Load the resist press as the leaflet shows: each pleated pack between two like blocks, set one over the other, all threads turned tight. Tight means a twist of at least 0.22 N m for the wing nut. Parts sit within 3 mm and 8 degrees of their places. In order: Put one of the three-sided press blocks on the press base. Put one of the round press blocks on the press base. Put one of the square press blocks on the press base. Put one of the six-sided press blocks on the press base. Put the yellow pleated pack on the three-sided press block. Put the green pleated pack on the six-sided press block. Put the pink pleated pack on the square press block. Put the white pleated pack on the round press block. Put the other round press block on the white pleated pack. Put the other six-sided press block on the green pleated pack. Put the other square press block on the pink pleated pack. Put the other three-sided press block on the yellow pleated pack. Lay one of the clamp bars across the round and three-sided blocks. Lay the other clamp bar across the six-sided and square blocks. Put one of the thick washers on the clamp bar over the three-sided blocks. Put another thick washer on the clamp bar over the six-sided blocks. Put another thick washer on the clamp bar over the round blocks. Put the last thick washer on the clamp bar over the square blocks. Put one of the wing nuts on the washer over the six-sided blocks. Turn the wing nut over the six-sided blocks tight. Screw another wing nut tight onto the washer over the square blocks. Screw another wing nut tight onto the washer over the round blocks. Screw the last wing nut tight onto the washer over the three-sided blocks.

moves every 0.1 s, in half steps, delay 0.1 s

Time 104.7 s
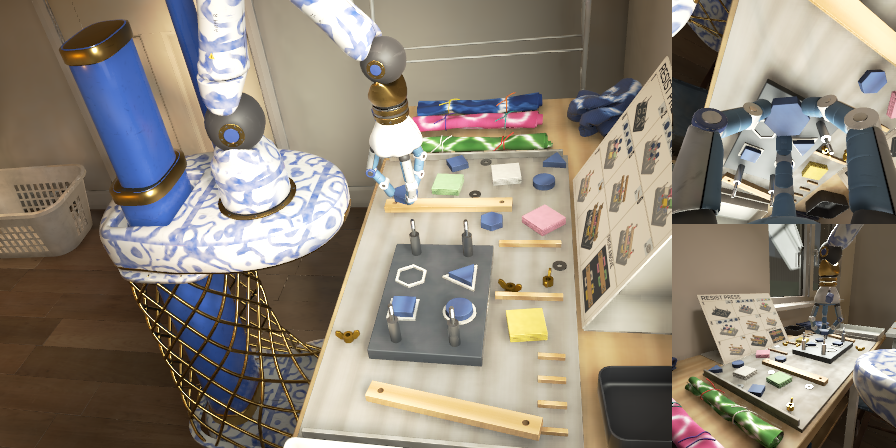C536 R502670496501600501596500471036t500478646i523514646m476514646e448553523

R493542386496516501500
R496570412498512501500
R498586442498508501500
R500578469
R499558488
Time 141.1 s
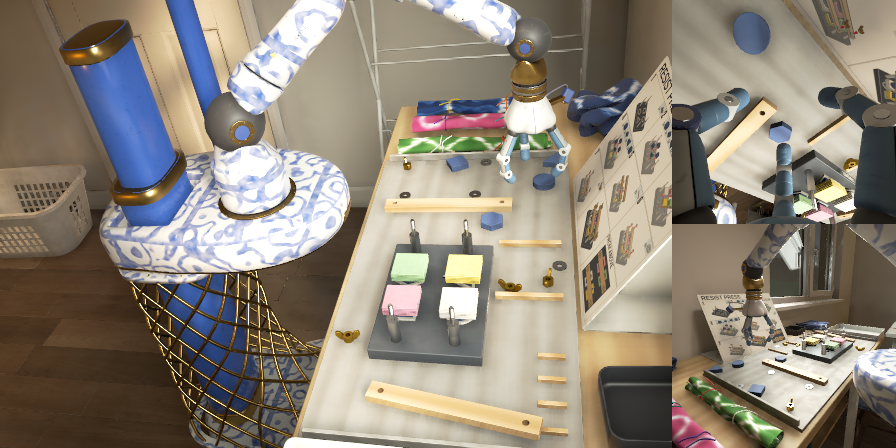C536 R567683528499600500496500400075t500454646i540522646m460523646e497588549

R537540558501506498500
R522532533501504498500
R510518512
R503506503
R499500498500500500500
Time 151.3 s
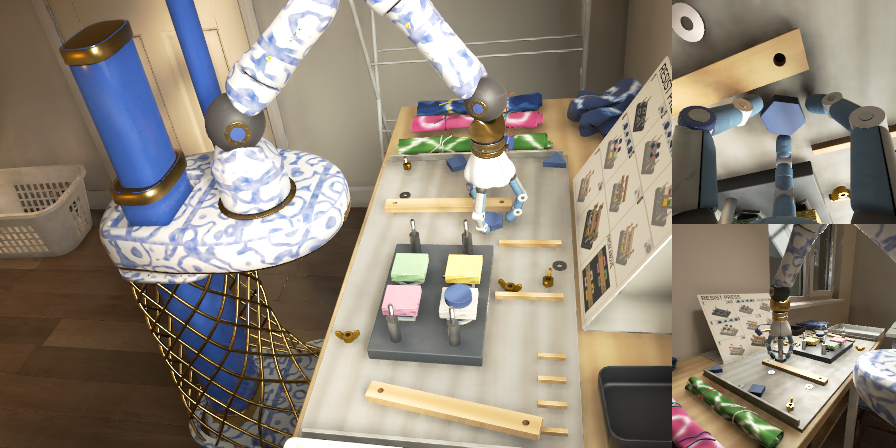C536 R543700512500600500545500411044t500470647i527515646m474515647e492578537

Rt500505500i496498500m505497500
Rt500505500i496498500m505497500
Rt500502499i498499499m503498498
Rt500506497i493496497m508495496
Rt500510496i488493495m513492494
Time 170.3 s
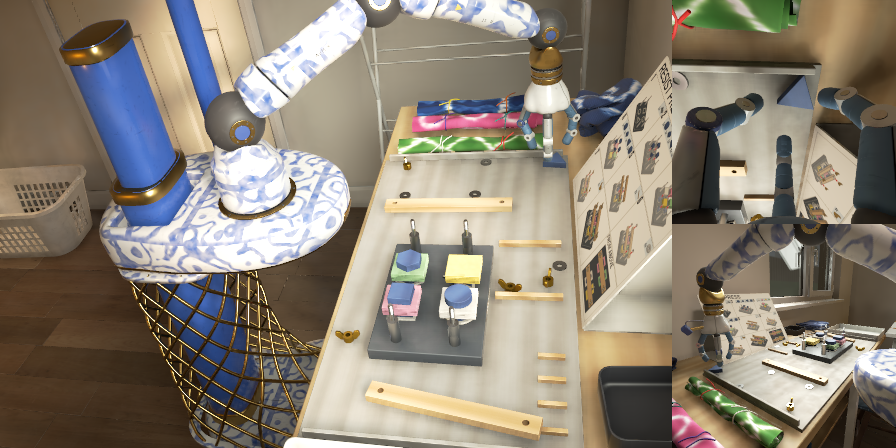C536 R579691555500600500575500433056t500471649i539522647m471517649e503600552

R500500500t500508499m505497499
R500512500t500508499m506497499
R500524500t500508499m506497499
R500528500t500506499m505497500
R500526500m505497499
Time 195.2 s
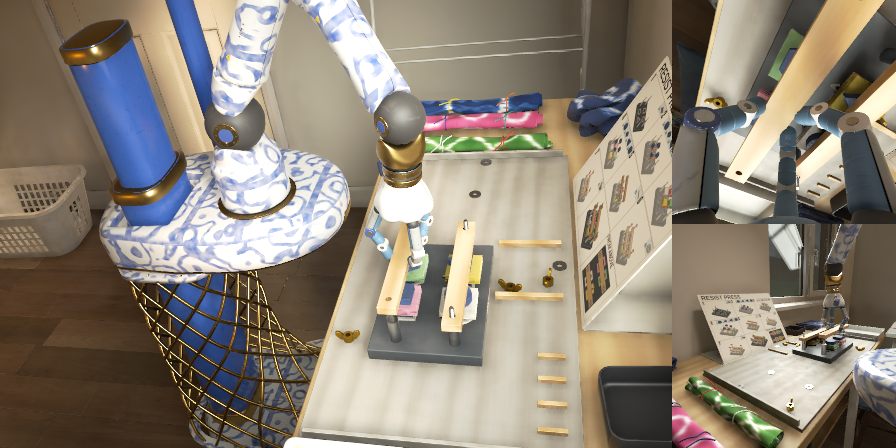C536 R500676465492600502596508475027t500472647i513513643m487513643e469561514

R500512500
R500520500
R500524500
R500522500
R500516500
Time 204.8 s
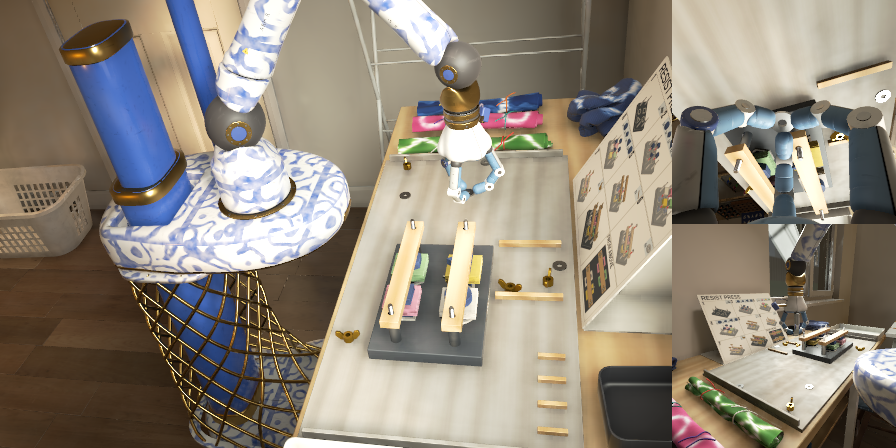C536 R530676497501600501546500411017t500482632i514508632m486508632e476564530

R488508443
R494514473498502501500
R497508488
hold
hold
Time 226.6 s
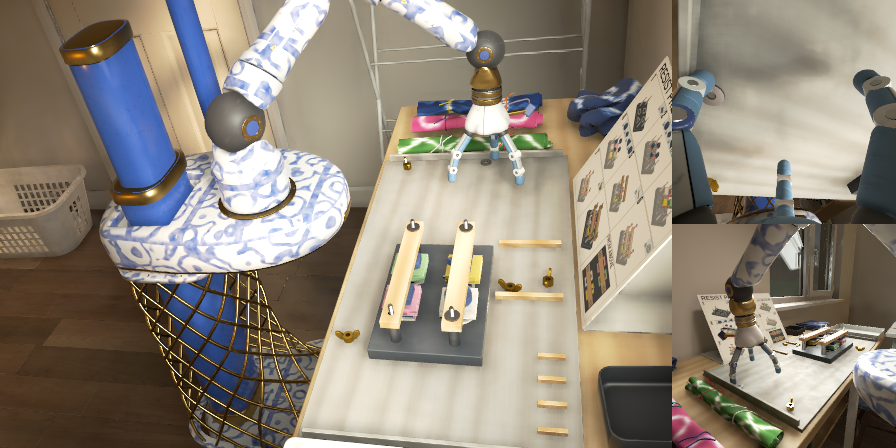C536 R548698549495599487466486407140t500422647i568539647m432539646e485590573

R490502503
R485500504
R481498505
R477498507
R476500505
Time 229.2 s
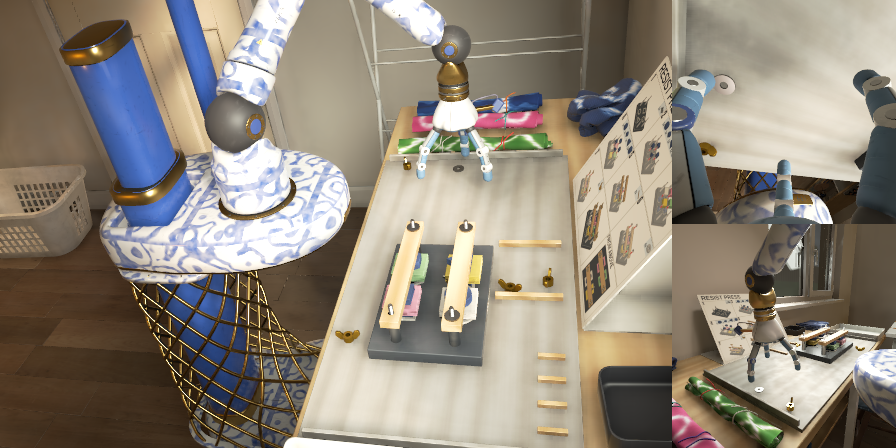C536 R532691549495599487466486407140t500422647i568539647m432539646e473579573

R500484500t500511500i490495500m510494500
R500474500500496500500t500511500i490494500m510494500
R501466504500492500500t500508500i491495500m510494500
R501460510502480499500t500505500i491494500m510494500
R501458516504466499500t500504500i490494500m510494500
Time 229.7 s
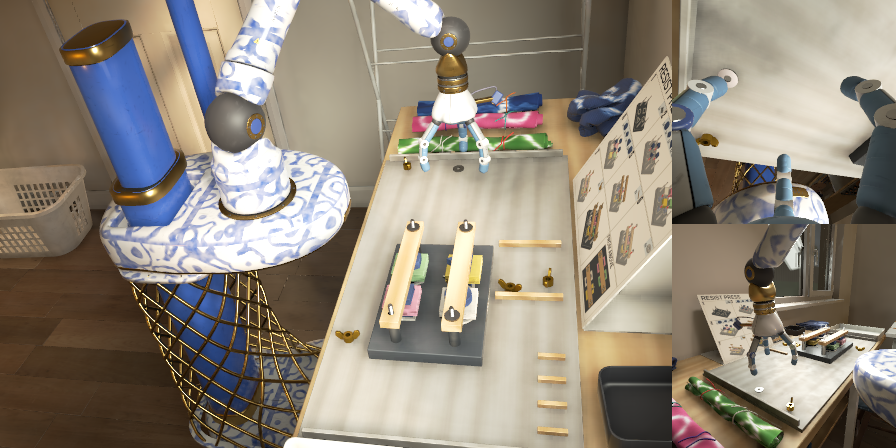C536 R532685549496599487471486405113t500435647i556532647m445532647e469575571

R502472522506454500500t500505500i490494500m510494500
R503490526506448500500t500507500i490495500m510494500
R503506526506446500500t500508499i490494499m510494498
R501514527507446502500t500509500i490494496m510494495
R503522526507446502500t500509500i490494492m510494491
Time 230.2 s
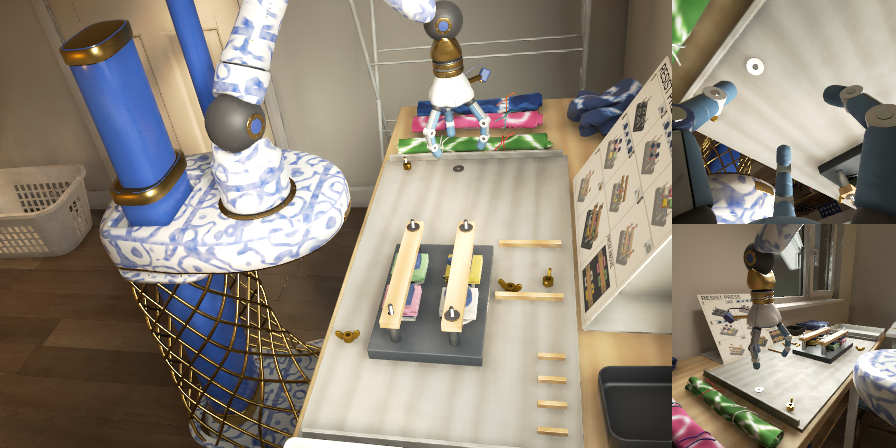C536 R533681556501600492516492402082t500444647i540523646m460523646e467570565

R503528526507446502500t500509500i489494487m512494488
R503532526507446502500t500510497i490494490m510494491
R505536526507448502500t500511492i491495494m509495495
R504536520505458503500t500512488i497498498m502499498
R502532514503468503500t500512489i497498499m503498499
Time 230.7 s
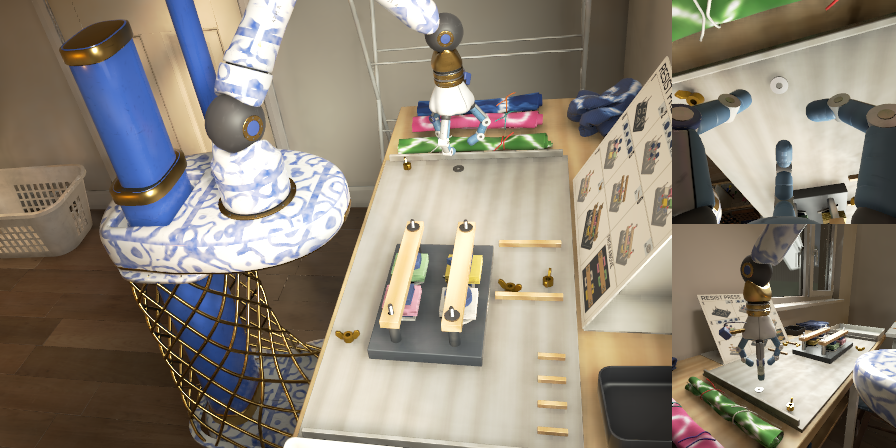C536 R534690563501600498561498421048t500461642i525514633m476514633e474573563

R499524511502480501500t500510493i497499499
R499516504502490501500t500508497
R500508500t500500502i498499499m502499499
Rt500496503i495497498m505497498
Rt500498499i500499500m500500501
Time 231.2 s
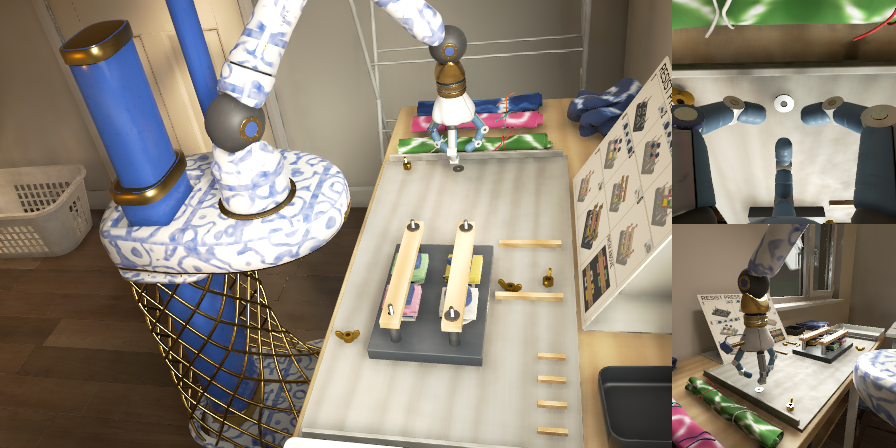C536 R534695565500600500571500430036t500472634i522513632m478512632e477574563

Rt500504498i501500501m499501501
R500502500
R500514500
R500528500
R502534499t500501500
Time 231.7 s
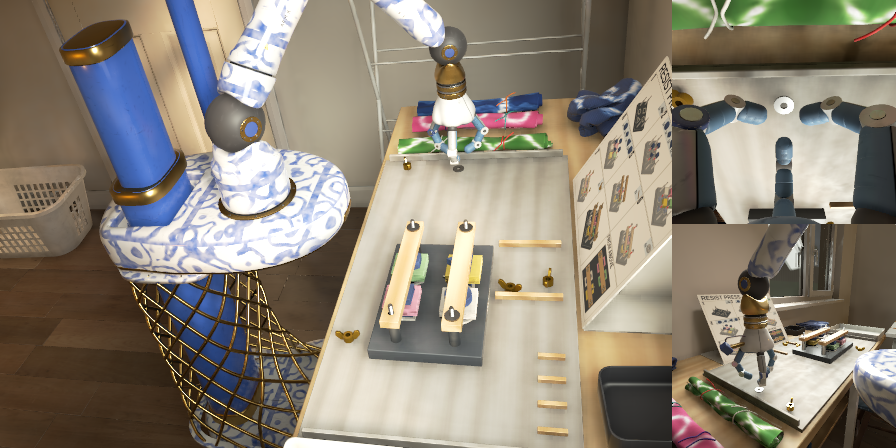C536 R534697565500600500571500430034t500474633i522512633m478513633e478576563

R500532500
R500522500
R499516498
R500510500
R500506500
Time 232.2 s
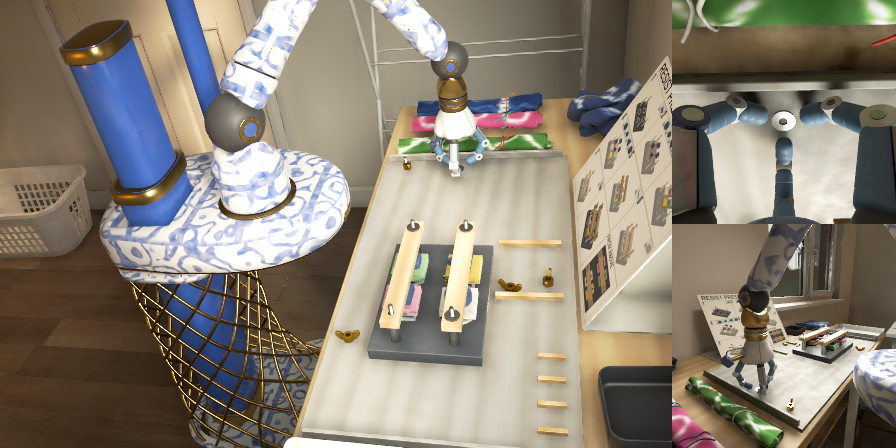C536 R534704565500600500571500430034t500475633i522512633m478513633e481579564

hold
hold
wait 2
Rt500505500i496498500m504497500
hold
Ri496498500m504497500
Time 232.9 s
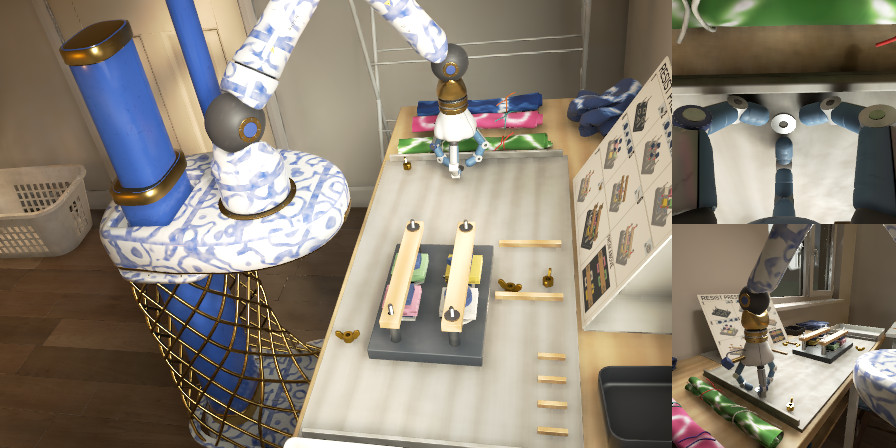C536 R534704565500600500571500429028t500479633i519511633m481511633e481579564

Rt500503500i496498500m505498500
Rt500503500i496498500m505498500
Rt500503500i496498500m505498500
Rt500504500i496497500m504497500
Rt500501500i499500500m500499500
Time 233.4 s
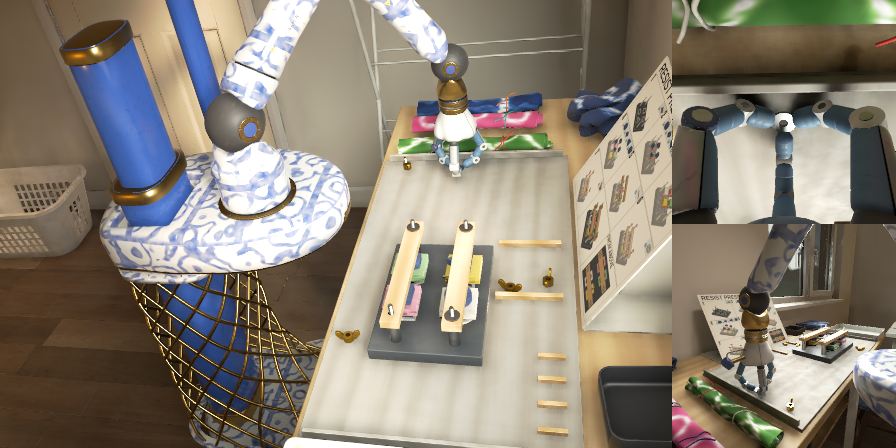C536 R534704565500600500571500429018t500482633i515508633m486508633e481579564

Rt500501499i497498498m503498498
Rt500502497i495497496m505497496
R500498500
R500490500i496498497e493496506
R500484500
R498482501
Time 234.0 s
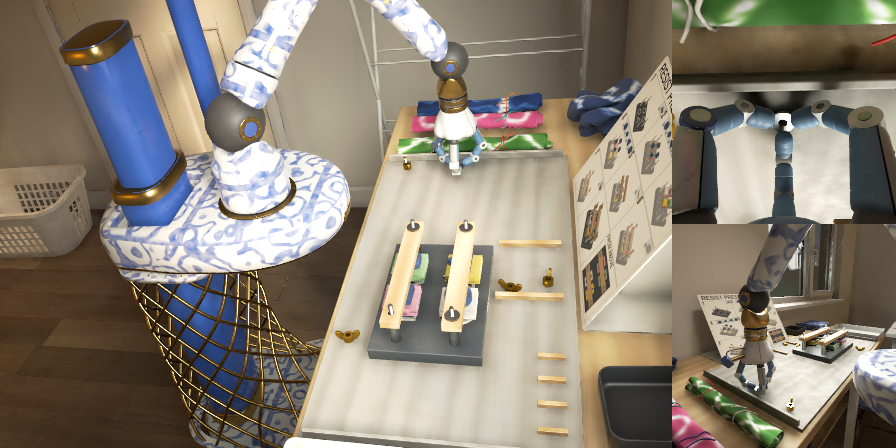C536 R534702565500600500571500429017t500482632i514508632m486508632e480578565

R496476493t500503499
R494464479500504500500
R485454454500510500500
R475450428500514500500
R467452405500518500500
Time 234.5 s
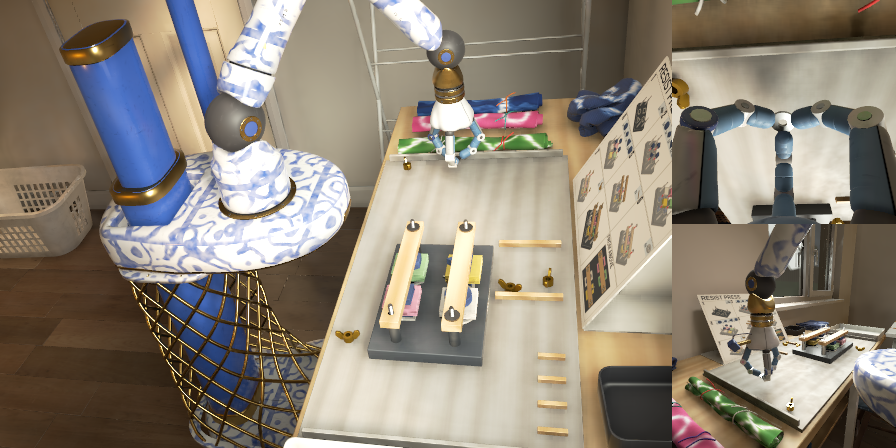C536 R531692556500600500566500425017t500482632i514508632m486508632e475571558

R464456396498520501500
R463462390499522502500
R462466388499522502500
R461468386498524501500
R461470386498524501500
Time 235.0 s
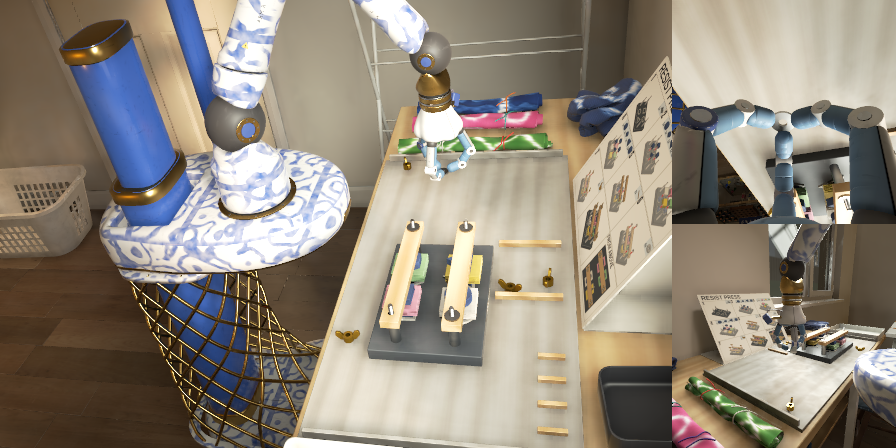C536 R521682526500600500550500413017t500482632i514508632m486508632e467561544

R461474386499522502500
R461476384499522502500e490490463
R461478384498522501500e493494467
R461480384498522501500e499496467
R460482382498524501500e507500465
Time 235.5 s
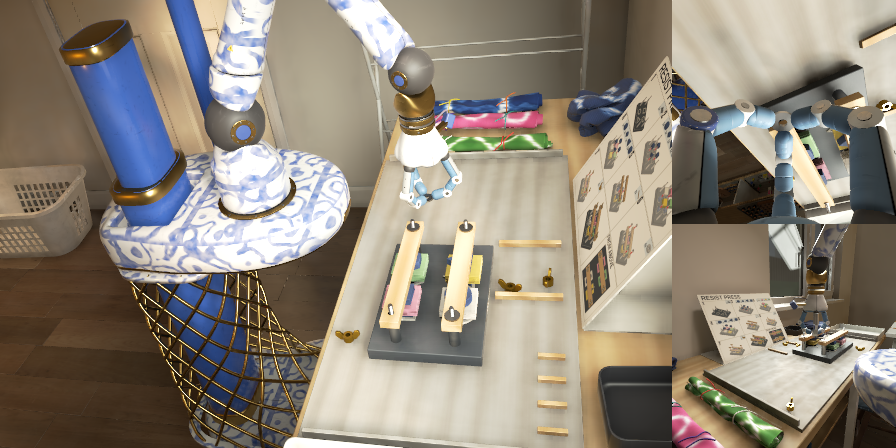C536 R511676496500600501531500405017t500482632i514508632m486508632e463558533

R460484382498524501500e515504465
R461486386499524502500
R461488386499522502500
R459492385498522501500
R458496383498524501500
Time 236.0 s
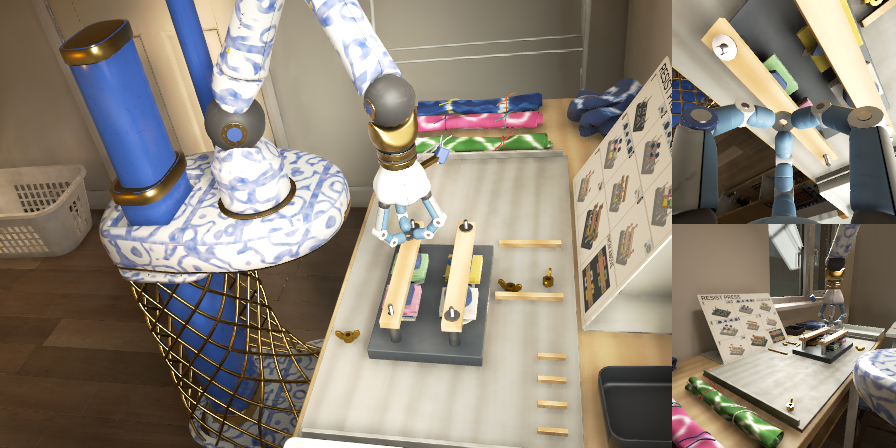C536 R500672464500600501509501400017t500482632i514508632m486508632e469561521

R462502388498522501500
R465512398498520501500
R471520419498516501500
R484526451498510501500
R493522477
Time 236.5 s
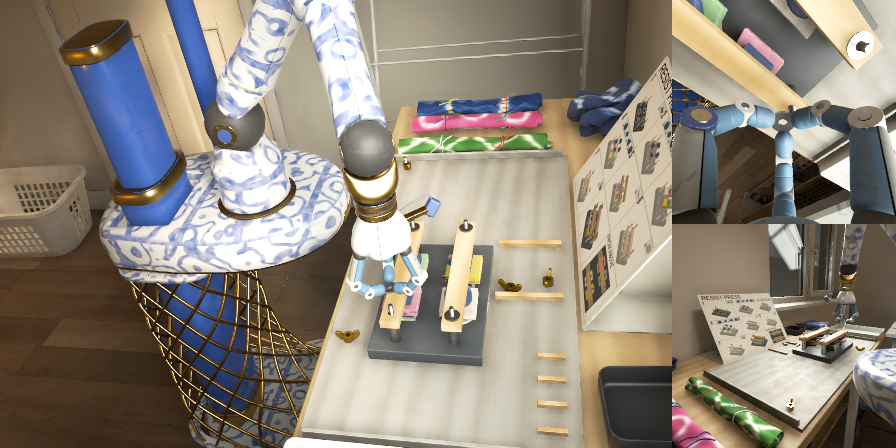C536 R492676440499600501493501400017t500482632i514508632m486508632e478569506

R498510492498502499500
R499502498
Rt500503498i497499498
hold
hold
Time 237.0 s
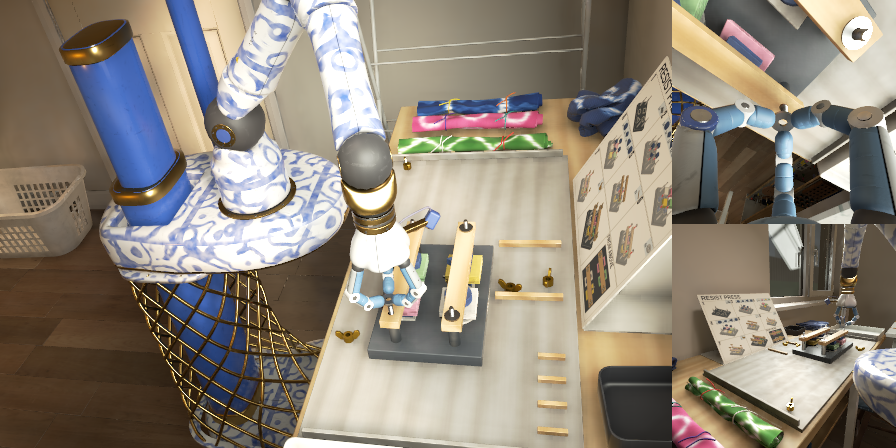C536 R492677439500600500492500400017t500482632i514508632m486508632e478569505

R500502500
R501506498501500502500
R501508498
R500508500
R500508500
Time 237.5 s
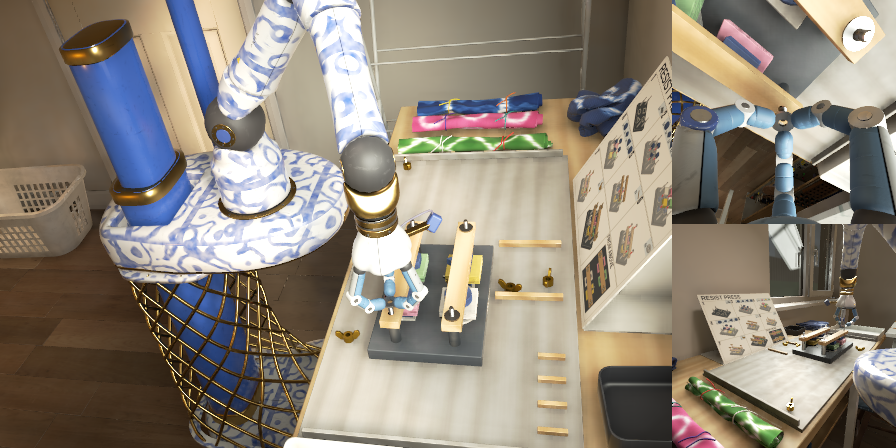C536 R492679439499600500492500400017t500482632i514508632m486508632e479570504

R500508500
hold
hold
hold
R500510500t500501499i498499499m502498498e510508499
R500518500t500501500i499500500m501500500
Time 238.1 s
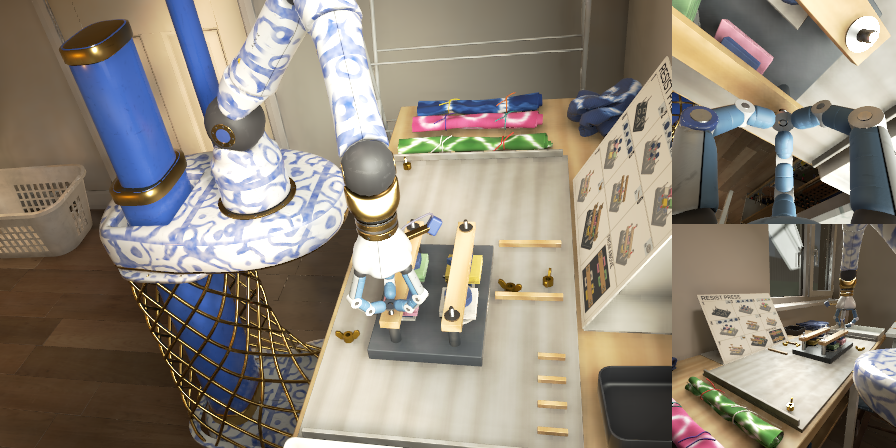C536 R492680439499600500492500400017t500482632i514508632m486508632e480571504

R500518500t500499500i501501500m499501500
R498512501t500498500i502501500m498501500
R498506501t500497500i503501500m497502500
Rt500494500i506503500m493504500
R500496500t500496500
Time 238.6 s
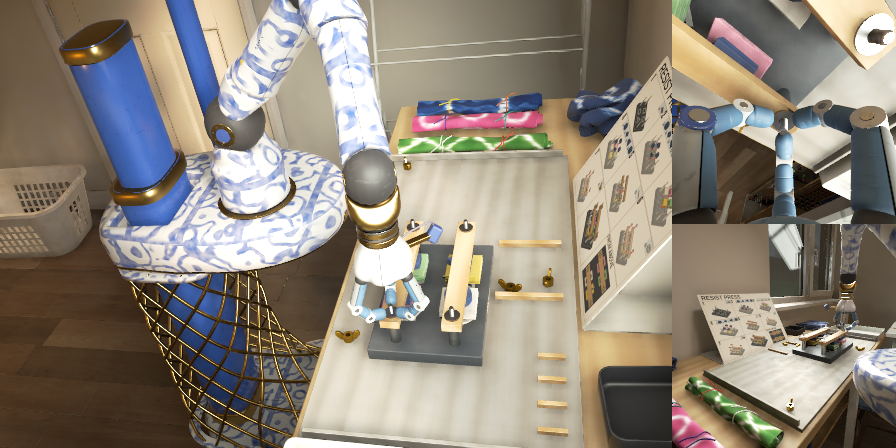C536 R492684439499600500492500400022t500480632i516509632m484509632e481573503

R501492502
R501482510
R502470520
R505456532
R505448540
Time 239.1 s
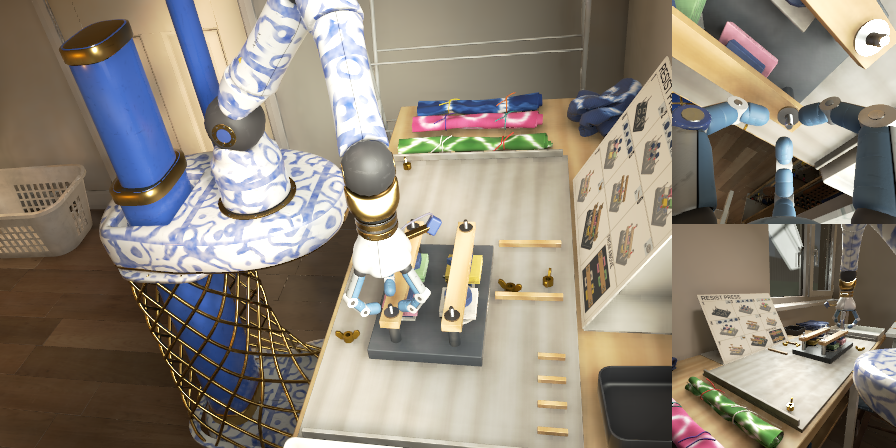C536 R492679442499600500492500400032t500476632i521512632m479512633e478568508

R502458537502500499500
R501472527
R501488512500500500500
hold
hold
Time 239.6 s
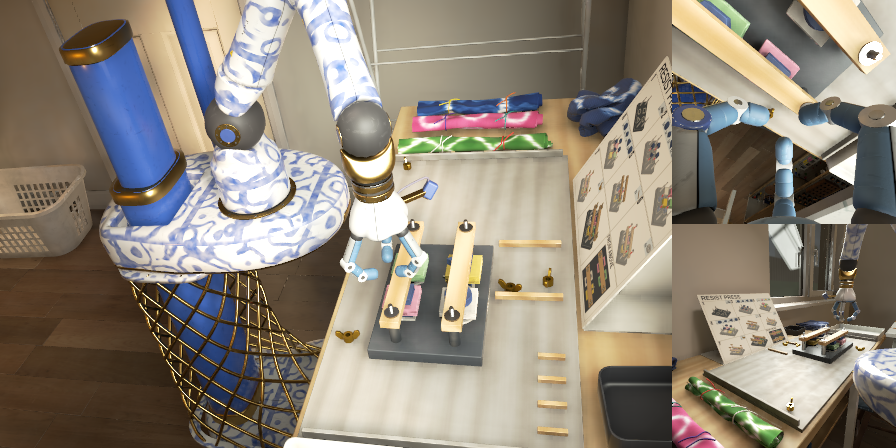C536 R493671449500600500492500400032t500476632i521512632m479512633e473564514

R500500500
Rt500499501i500501501
Rt500493506i506504506m494503506
Rt500478513i521513514m479512514
Rt500458515i534520515m466519515
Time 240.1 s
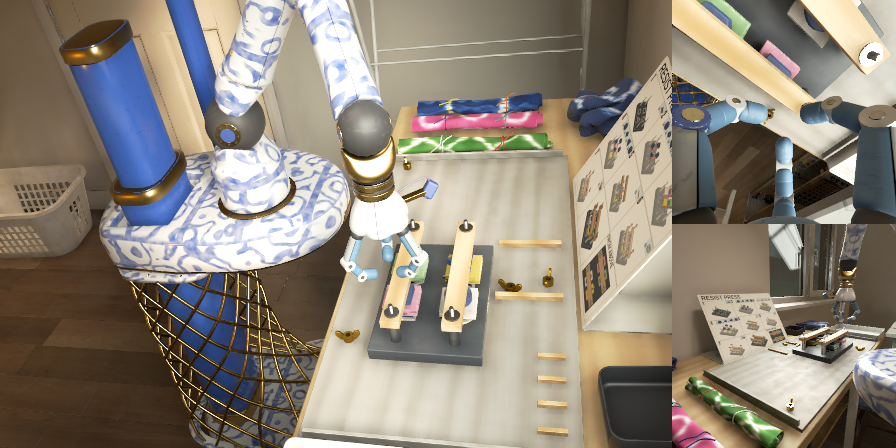C536 R493671449500600500492500400048t500468639i528516639m472516639e473564514

Rt500457508i539522508m461522508
Rt500465500
Ri518510498m482511498
hold
Rt500497500
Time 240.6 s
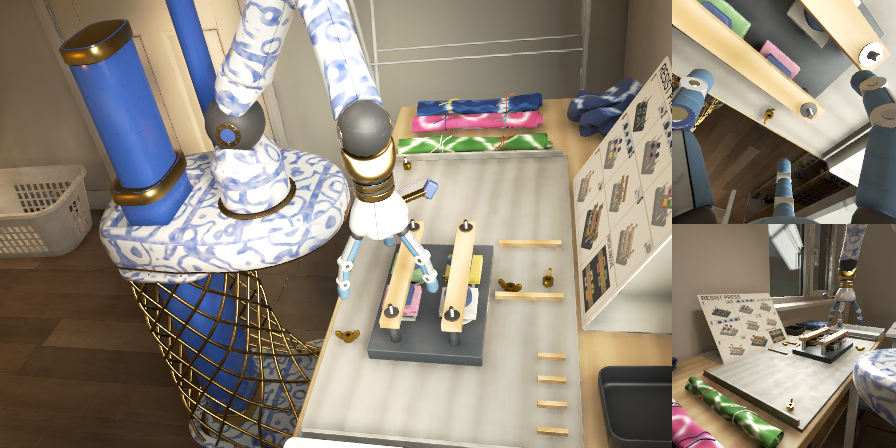C536 R493671449500600500492500400142t500419646i570540647m430540647e473564514

Rt500499500
Rt500502501i499500500m501499500
R501494510500498500500t500512500i494497500m506496500
R503484524500492500500t500512500i490494500m510494500
R506484552500484500500t500510499i491495499m509495499
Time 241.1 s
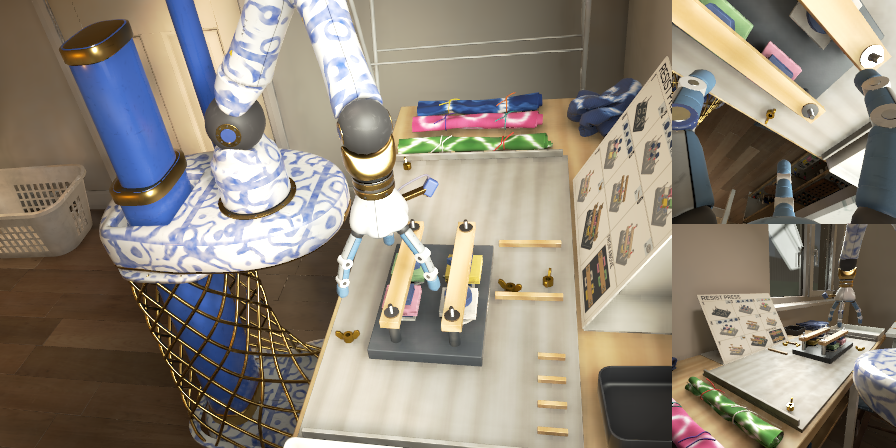C536 R493669451500600500494500400132t500428647i565537647m435537647e471562516

R511490582500476500500t500506499i491495499m509495499
R515498606502468499500t500506500i491495500m509495500
R516502616502464499500t500505500i490494500m510494500
R515508618500464500500t500505500i490494500m510494500
R515510620500462500500t500506500i490494500m510494500
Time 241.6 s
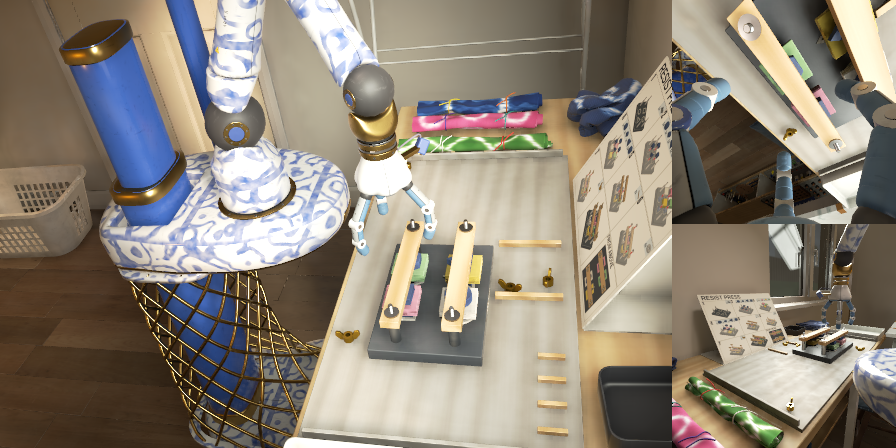C536 R497669479500600499523499403103t500437647i550529647m450529647e454554526

R516512622502462501500t500507500i490494500m510494500
R516514622502464501500t500508500i490494500m510494500
R516516622502464499500t500509500i490494500m510494500
R515518620502462499500t500509500i490494500m510494500
R516520622502462501500t500508500i490494500m511494500
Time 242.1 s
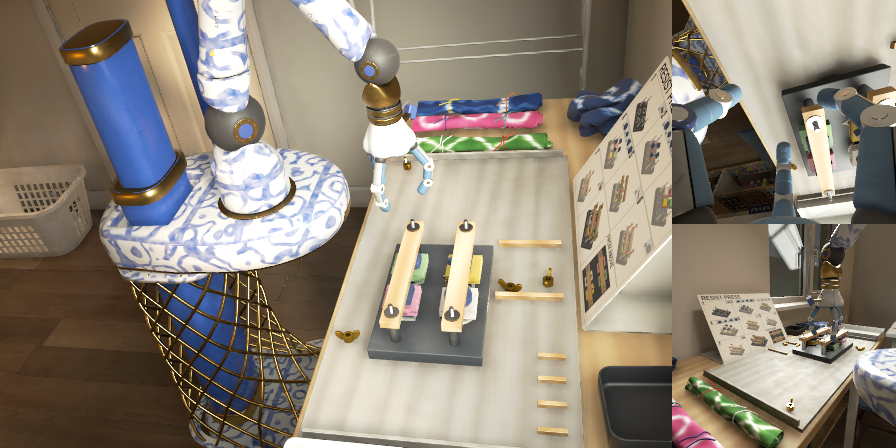C536 R500673512500600499556499417072t500450647i536520647m464520647e446552529

R518520622502464501500t500510500i489494500m511494500
R515522620502464499500t500512500i489494500m511494500
R515524620504464499500t500512500i489494500m511494500e523512552
R515526620504464499500t500512500i489494500m510494500
R517530620502464499500t500512500i495497500m505497500
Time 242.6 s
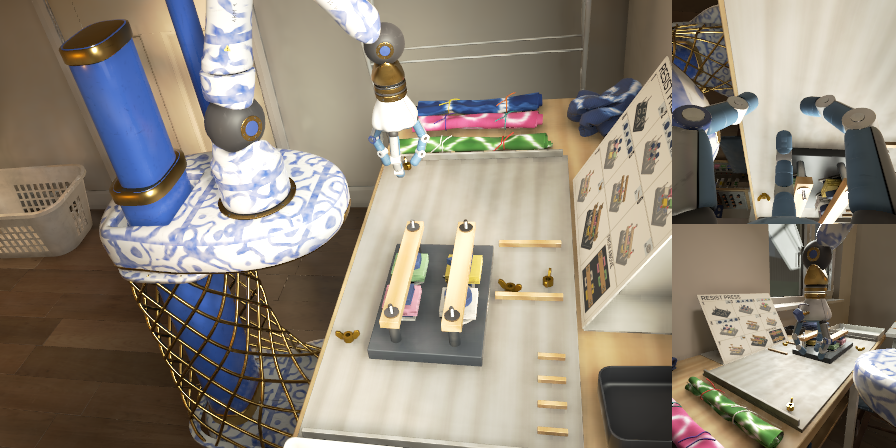C536 R504680545500600499581499441037t500467647i520512647m480512647e451555542

R515532612502466501500t500512500i496497500m504497500
R514534602502468501500t500509500i499499500m501499500
R512534578502476499500t500502499i493496498m507496498
R508532550504486499500t500502500i499499500m501500500
R505522524t500502499i498499499m502499499
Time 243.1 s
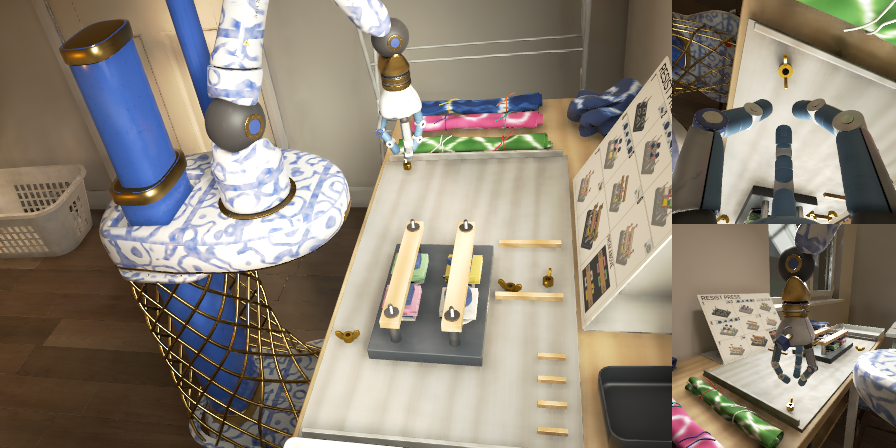C536 R507688568500600499593500462020t500478646i514508646m486508646e459561555

R502508508502498499500t500506499i496498498m504498498
Rt500502500i501501500m499501500
Ri499500500m501499500
Rt500500501i503502501m497502501
Rm498501501
R501504498
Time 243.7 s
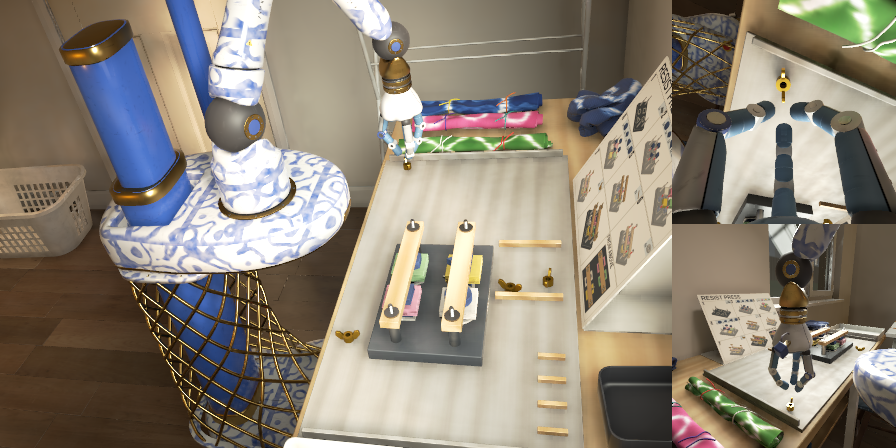C536 R507689569500600500593500463018t500481646i514508646m486508646e460562556

R501518498
R499528498
R499530498
R499528498
R500524500
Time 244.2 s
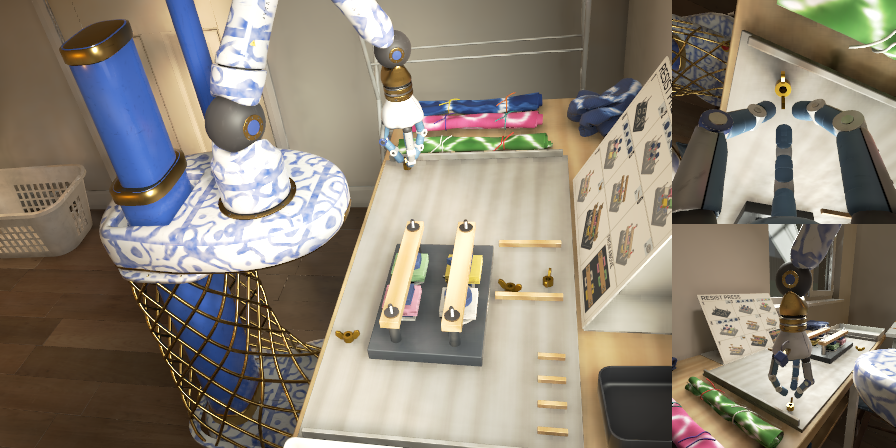C536 R507695569500600500593500463019t500482647i515509646m485509647e464565558

R500516500
hold
hold
Rt500501500m501499500
R500500500t500505500i496498500m504498500
Rt500505500
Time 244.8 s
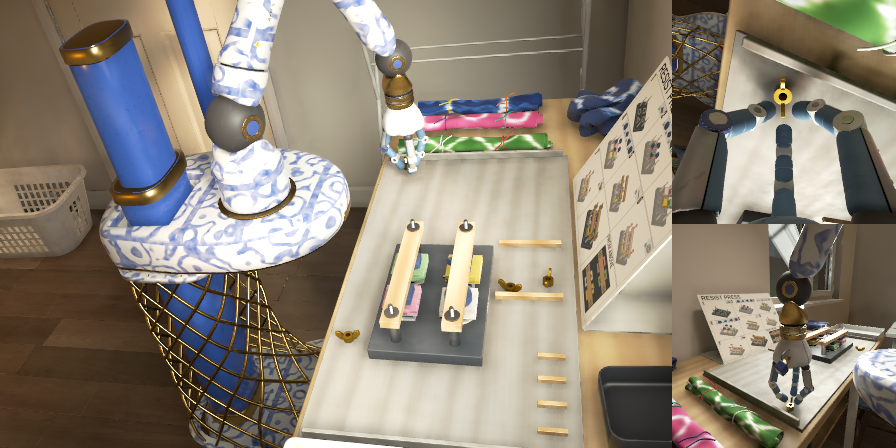C536 R507698569500600500593500463019t500483647i515509646m485508647e466566559

Rt500505500i496498500m505497500
Rt500505500i496497500m505497500
Rt500505500i496497500m505497500
Rt500505500i496497500m505497500
Ri498499500m505497500
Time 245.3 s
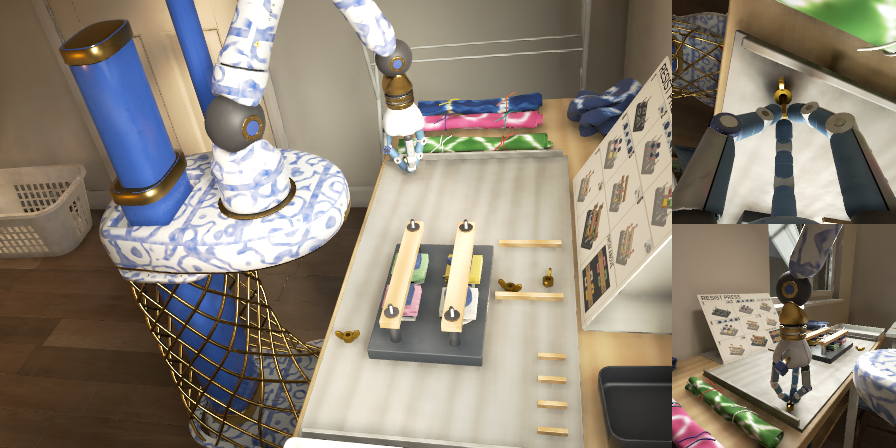C536 R507698569500600500593500463004t500490647i510506647m492505647e466566559

Rt500503498i496497497m504498497
Rt500507495i491494493m509495493
Rt500509494i489493492m510494492
R500496500t500507496i491494495m507496495
R500490500
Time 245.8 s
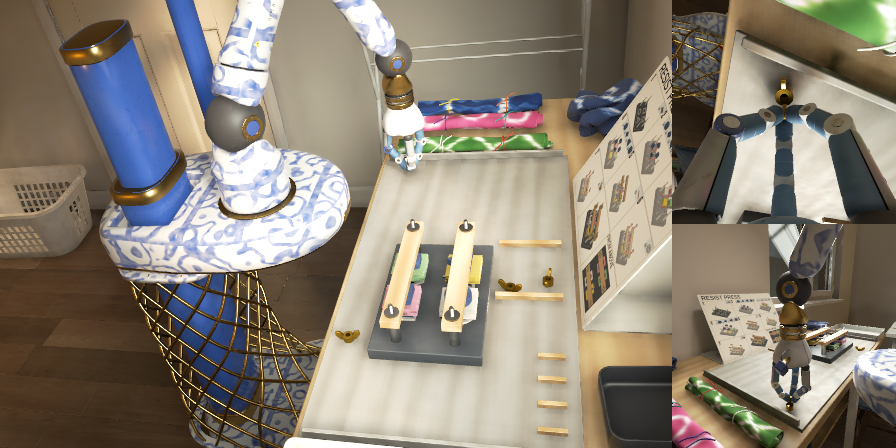C536 R507698569500600500593500463000t500492646i508505645m495503645e466566559

R499478490500496500500
R501466473500490500500i492494495
R501456446500480500500
R502448418500470500500
R503448401498464501500t500508496i491493494m507496496
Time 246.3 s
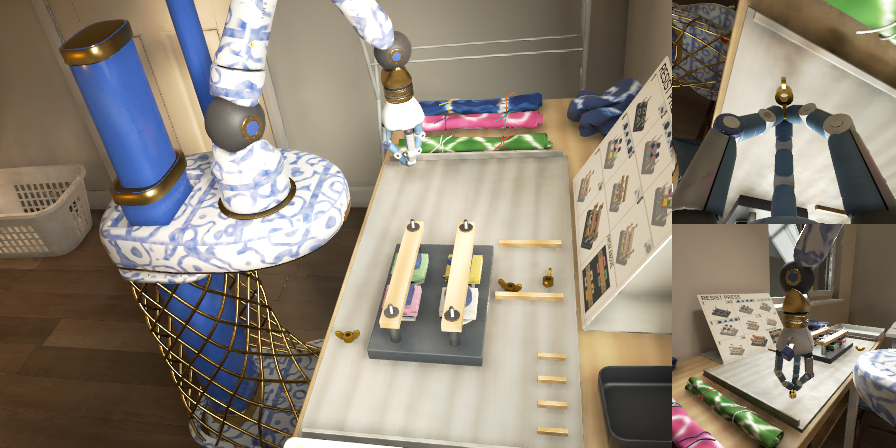C536 R507690560501600500597499474000t500492646i508505646m495503645e460559549

R502450391499460502500i490492494m509495495
R503454387499458502500t500510495i488492492m510494494
R503458385498456501500
R502462383498456501500i488492492
R502464383498456501500m510495494
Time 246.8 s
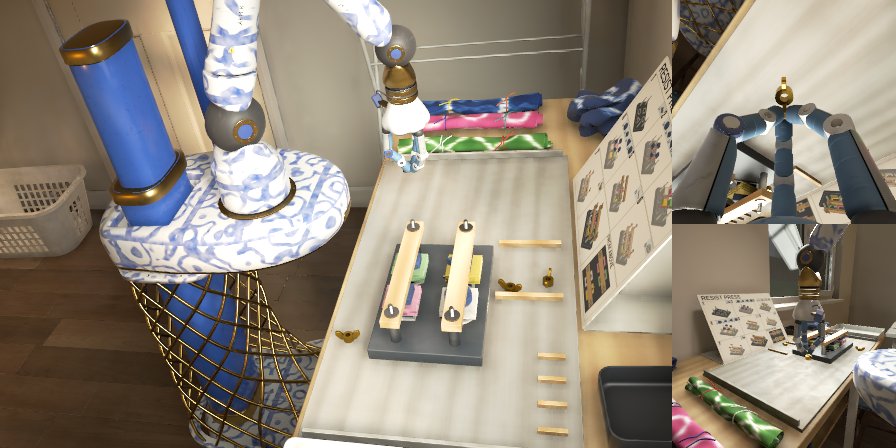C536 R508677531500600501599499512000t500492646i508505646m495503645e452554532

R504468382498456501500i489491492
R504472381496456501500
R504478382496458501500
R503486393498460501500
R501500416498470501500e532510489
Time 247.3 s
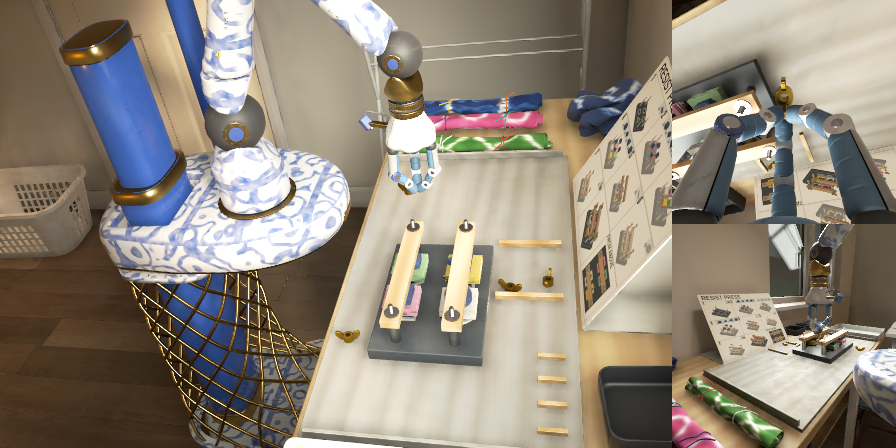C536 R509670500500600501587499550000t500492646i508505646m495503645e453554525

R501514446498480501500e532510495
R501514475498490501500i489491493m508495495
Rt500507496i493493495m505497497
hold
R502500499498500501500
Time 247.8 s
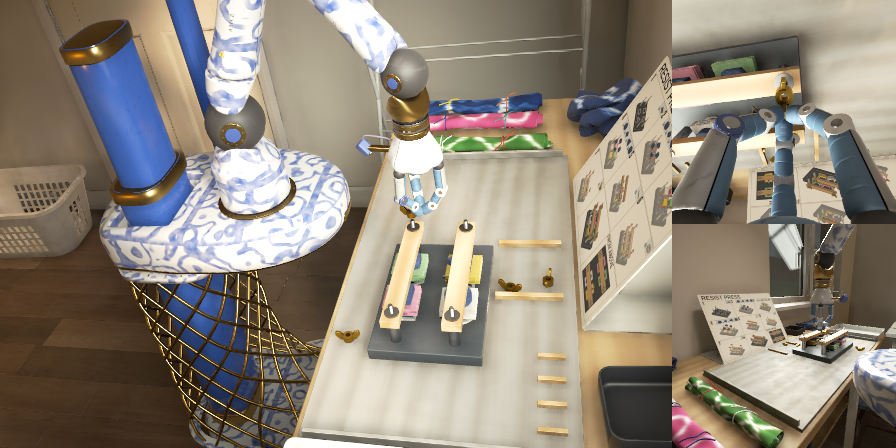C536 R510671490500600501579500561000t500492646i508505646m495503645e458556524

R502500499
hold
hold
R498502501
R496508501501500502500
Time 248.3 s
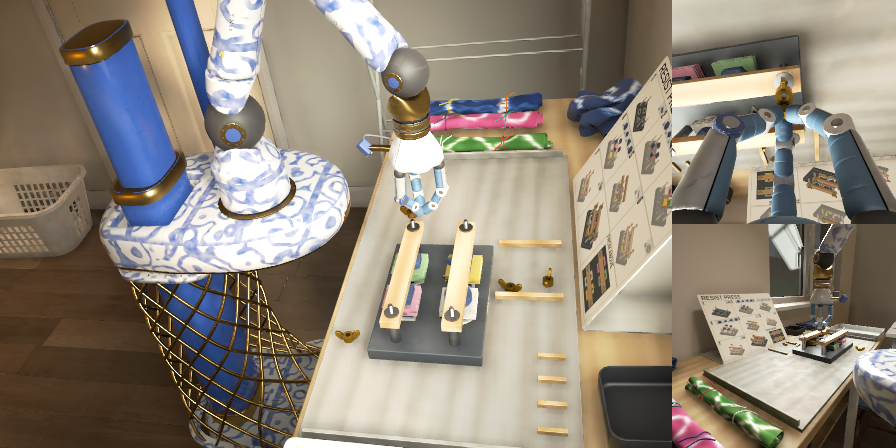C536 R510672490500600500579500561000t500492646i508505646m495503645e458556524

R496510501
R500508500
R500506500
R500508500
hold
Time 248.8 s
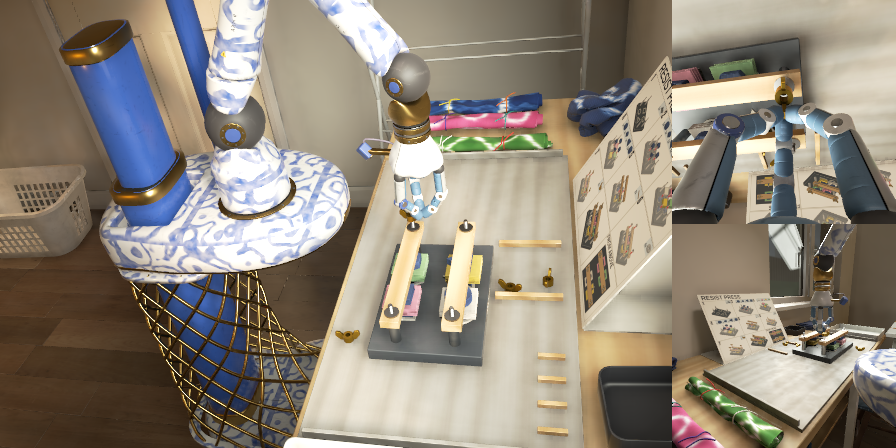C536 R509674490499600500579501561000t500492646i508505646m495503645e460557524

Ri492492494
Rt501509495i491491493m507496496
Rt501510495i489490493m508496495
Rt501509495i490491493m508496496
R500498500t500508496i492492494m505497497
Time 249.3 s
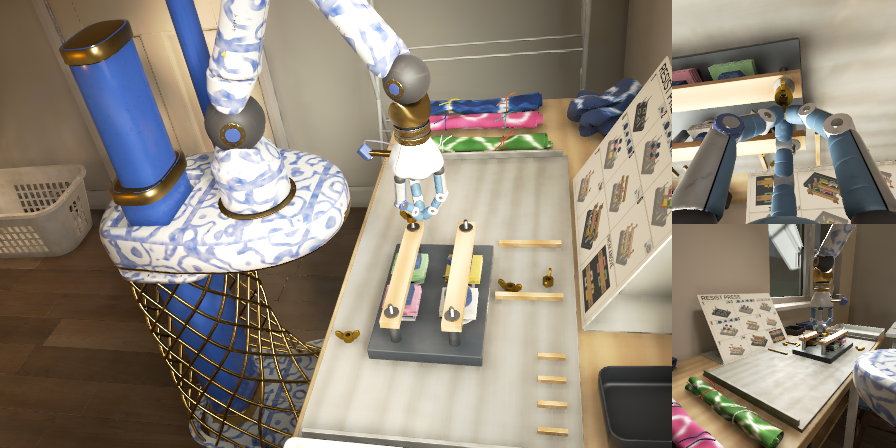C536 R509674490499600500579501561000t500492646i508505646m495503645e460557524

R500492500t501509495i491491493m506496496
R500490500t500508496i492492494m504498497
R500492500
Rm504498498
hold
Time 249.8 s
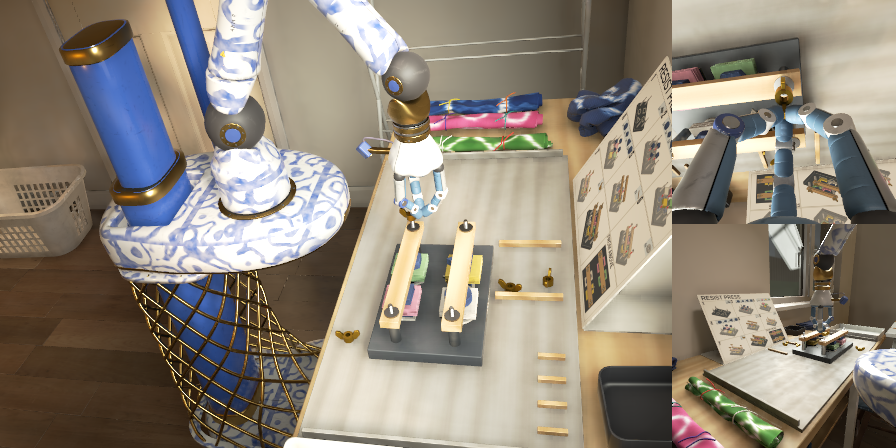C536 R509673490499600500579501561000t500492646i508505646m494503645e459556524

hold
hold
R499500498
R499502498m506497497
R500506500i491491494
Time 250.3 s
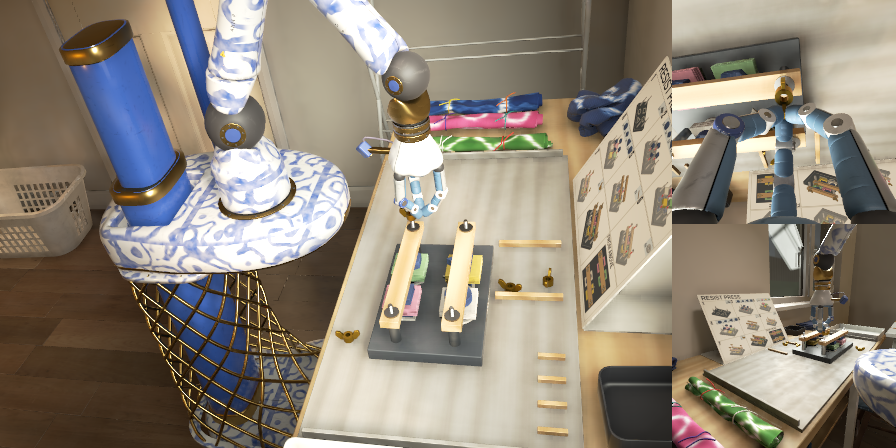C536 R509673490499600500579501561000t500492646i508505646m494503646e459556524

R500508500t501509495
R500508500
hold
hold
hold
R500506500
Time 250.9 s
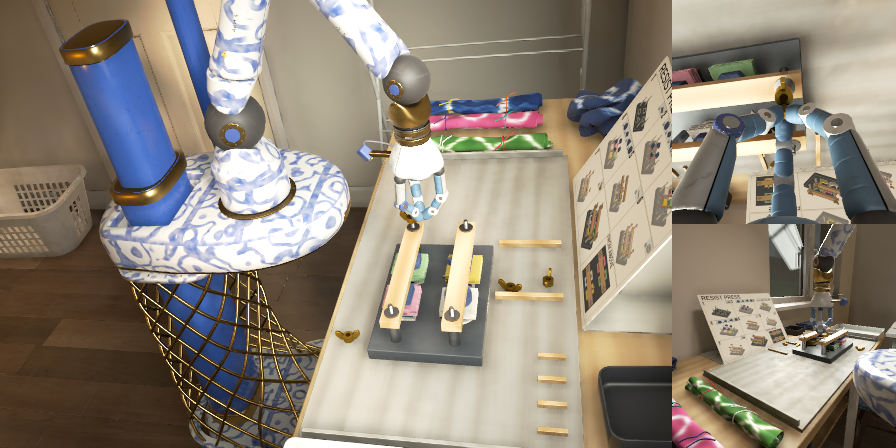C536 R509674490499600500579501561000t500492646i508505646m495503646e460557524

R500510500
R500510500
R500506500500502500500
R499502498500508500500
R497498497500518500500t501510495i490491493
